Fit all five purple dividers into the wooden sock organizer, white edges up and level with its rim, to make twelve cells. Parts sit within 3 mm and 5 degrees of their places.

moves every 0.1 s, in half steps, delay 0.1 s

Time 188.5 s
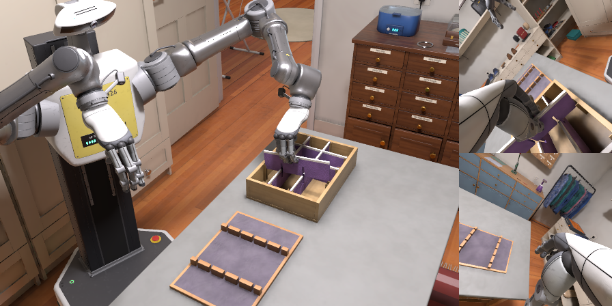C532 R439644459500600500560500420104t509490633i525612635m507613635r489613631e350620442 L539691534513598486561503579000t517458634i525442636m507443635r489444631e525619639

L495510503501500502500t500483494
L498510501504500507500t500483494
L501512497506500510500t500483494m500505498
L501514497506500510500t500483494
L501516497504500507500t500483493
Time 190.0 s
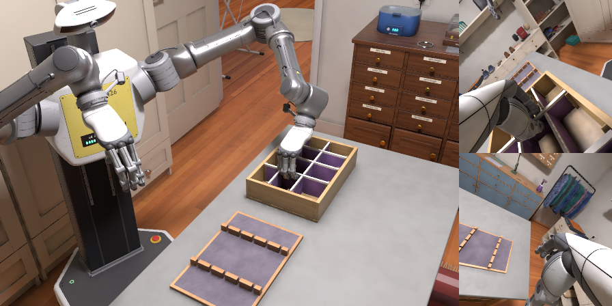C532 R439644459500600500560500420104t509490633i525612635m507613635r489613631e350620442 L540705534504599491561505579000t517458634i524442635m506443635r489444631e529621631

Lt499483494m500506497
Lt499483494
Lt499490496i499506498m500503498r500501500
Lt500498500i500501500m500501500r500501500
L498496501t500501500i500499500m500499500r500499500
hold
L498490501t500500499i500499500m499499500r500498500
L496474500t500501500i500499500m499499500
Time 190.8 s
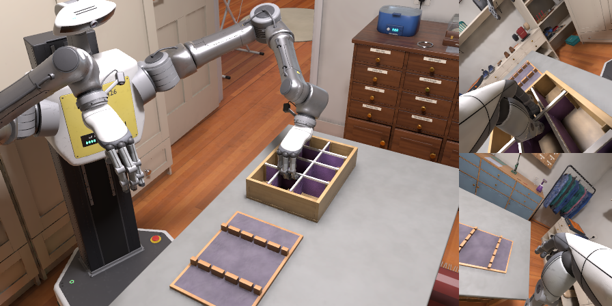C532 R439644459500600500560500420104t509490633i525612635m507613635r489613631e350620442 L540704534504600491561505579004t517461634i524440635m507442636r489443631e528621632

L496452500t499504500i500496500m500495500r500496500
L492424502t499508500i500492500m500490500r500491500
L481406506t498510500i500489500m500488500r500491499
L459402513t498511500i500488500m500488500r500490500
L438412521t498511500i500489500m500489500r500489500
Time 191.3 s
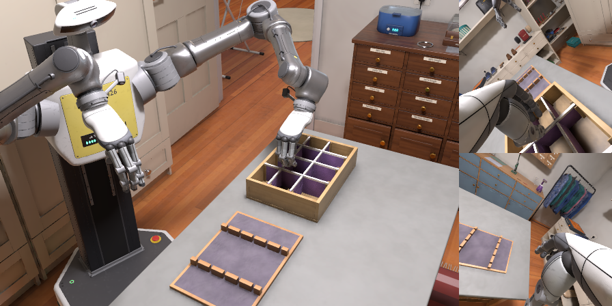C532 R439644459500600500560500420104t509490633i525612635m507613635r489613631e350620442 L537687534504599491561505579023t515469634i524431635m506431636r489434631e525617639

L422424525t498511500i500489500m500489500r500487501
L422440525t498511500i500489500m500489500r500487500
L438456521t498511500i500489500m500489500r500486500
L457470513t498511500i500489500m500489500r500486500
Lt498512500i500489500m500489500r500487500
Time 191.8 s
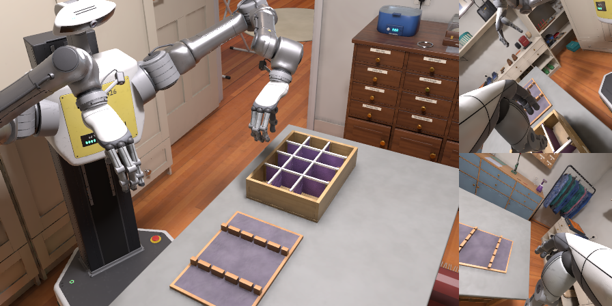C532 R439643459500600500560500420104t509490633i525612635m507613635r489613631e350620442 L520670540505599490561505579057t513486634i525413635m506413636r489414631e519617649

L494496501t498512500i500489500m500488500r500488500
Lt498511500i500489500m500488500r500489500
Lt498511500i500489500m500489500r500489500
Lt498510499i500489500m500489500r500490500
Lt499508498i500491499m500491499r500491500
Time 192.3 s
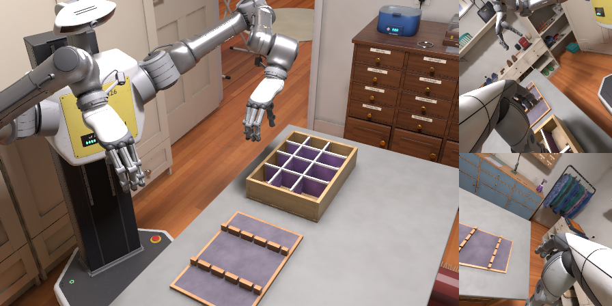C532 R439644459500600500560500420104t509490633i525612635m507613635r489613631e350620442 L519669541504599491561505579097t509506634i525393636m506393636r489393632e519617649

Lr500494500
Lm500497500
Lt500501500
hold
hold
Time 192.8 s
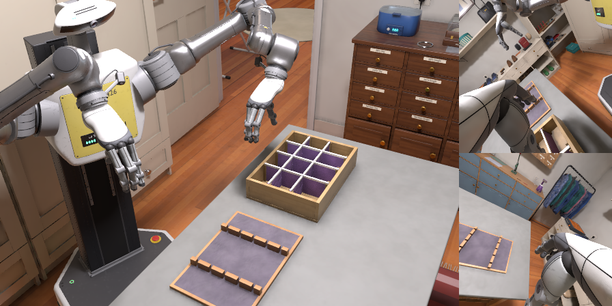C532 R439644459500600500560500420104t509490633i525612635m507613635r489613631e350620442 L519669541504599491561505579104t509511633i524392636m506387636r489387632e519617649

hold
hold
hold
hold
hold
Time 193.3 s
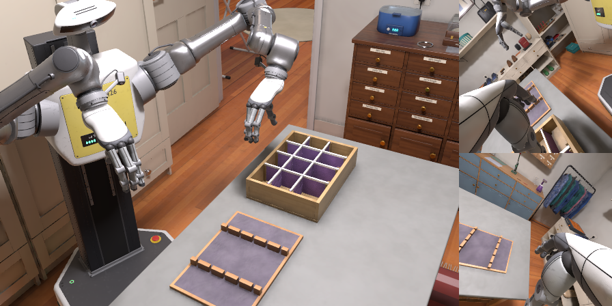C532 R439644459500600500560500420104t509490633i525612635m507613635r489613631e350620442 L519669541504599491561505579104t509510633i524392636m506387636r489387632e519617649

hold
hold
hold
hold
hold
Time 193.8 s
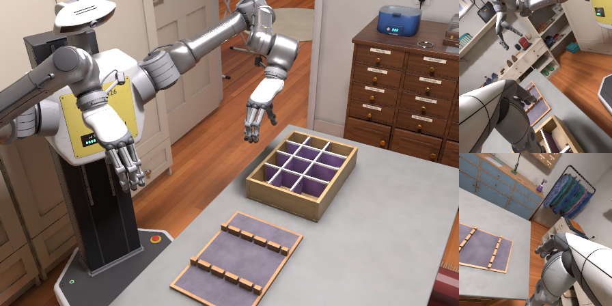C532 R439644459500600500560500420104t509490633i525612635m507613635r489613631e350620442 L519669541504599491561505579104t509510633i524392636m506387636r489387632e519617649

done
